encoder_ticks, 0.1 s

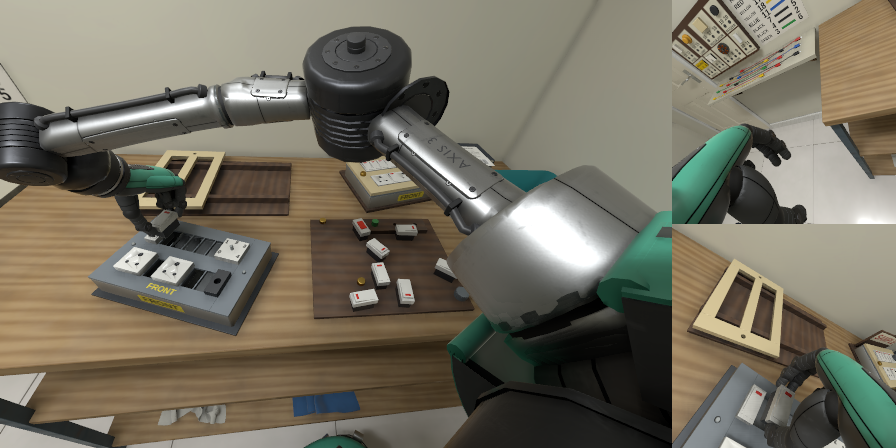R joints 110 7 -108 76 73 -93 116, 583 -17 92, 0 0 -100, 66 -75 0, 40, tips 15 19 124, 23 74 125, 6 74 125, -10 43 56, -22 42 51. L joints 85 107 -64 106 97 -64 0, 422 521 195, 0 0 -100, -100 0 0, 55, tips 15 -12 124, 24 -81 126, 6 -82 125, -10 -40 66, -21 -39 60. Torso joints 229. Base. Head -35 37. Camera 132 -50 435, 56 -46 -68, -57 -82 8
3304,2129,820,2909,2873,988,3369,40,15,19,124,23,74,125,6,74,125,-10,43,56,-22,42,51,3011,3264,1316,3249,3154,1318,2053,55,15,-12,124,24,-81,126,6,-82,125,-10,-40,66,-21,-39,60,229,0,0,2048,1646,2466

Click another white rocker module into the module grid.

3299,2131,814,2923,2858,997,3391,26,16,31,122,23,68,124,6,68,124,-10,43,56,-21,41,52,3011,3264,1316,3249,3154,1318,2053,55,15,-11,124,24,-82,126,6,-82,125,-10,-40,66,-21,-39,60,229,0,0,2048,1646,2466
